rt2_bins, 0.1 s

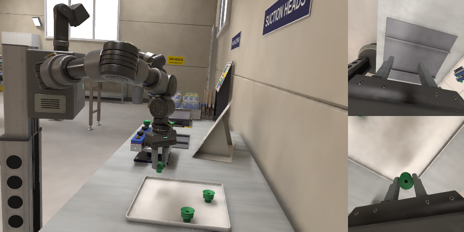R 464 -380 86, 1 -1 -100, -85 -53 0, 32. L 528 390 167, 0 0 -100, 97 -25 0, 61. Base. Camera 328 -1397 450, 17 97 -18, 98 -16 7

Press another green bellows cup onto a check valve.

0 126 148 135 128 128 130 184 128 128 128 128 128 128 114 128 128 128
